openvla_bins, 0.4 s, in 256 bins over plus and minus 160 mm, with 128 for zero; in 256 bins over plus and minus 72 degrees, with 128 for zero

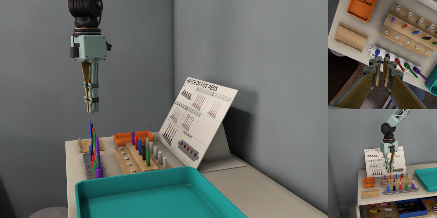R -250 -11 1110, 2 98 21, 57 16 -80, 7. Camera 1223, -1 -98 -21

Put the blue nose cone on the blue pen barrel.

117 130 141 127 98 121 10
